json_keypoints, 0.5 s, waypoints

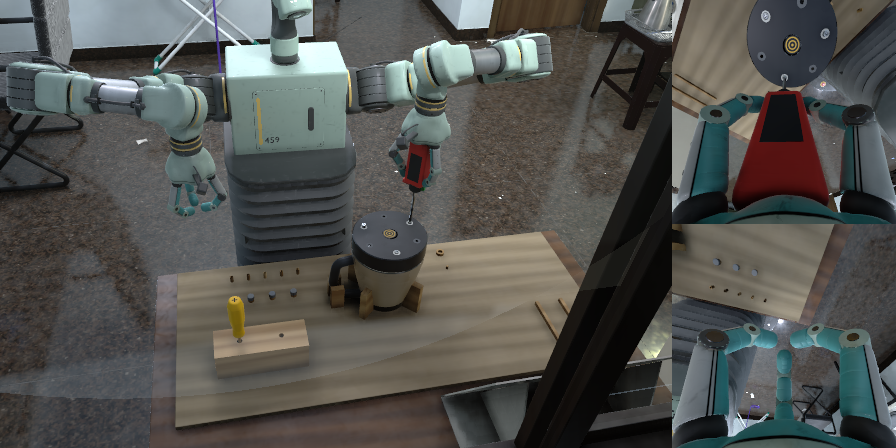R 343 -216 276, 0 0 -100, -24 -97 0, 17, tips 0 -17 132, 14 8 132, -14 8 132. L 357 244 339, 0 -1 -100, -29 -96 1, 37, tips 0 29 145, 26 -15 145, -16 -12 145. Base. Camera 1312 -103 1046, -75 14 -65, 16 99 3
{"right": {"points": [342.4, -215.9, 396.3, 347.0, -198.1, 276.3, 338.2, -233.9, 276.3], "thumb": [0.0, -16.7, 132.3], "index": [14.4, 8.1, 132.2], "middle": [-13.8, 8.4, 132.3]}, "left": {"points": [357.2, 246.1, 458.6, 348.7, 217.2, 339.0, 365.3, 271.5, 338.2], "thumb": [0.0, 29.0, 144.7], "index": [25.6, -15.0, 145.2], "middle": [-16.4, -12.4, 145.2]}, "base": [0.0, 0.0, 0.000]}

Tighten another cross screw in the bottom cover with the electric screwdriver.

{"right": {"points": [342.8, -216.1, 396.2, 347.3, -198.1, 276.2, 338.5, -234.0, 276.2], "index": [14.6, 8.1, 132.1], "middle": [-13.9, 8.4, 132.2]}, "left": {"points": [357.7, 246.6, 454.5, 351.3, 224.9, 334.8, 363.6, 265.1, 334.2], "thumb": [1.0, 1.9, 131.7], "index": [-16.4, 12.0, 110.2], "middle": [11.5, -3.2, 129.2]}}
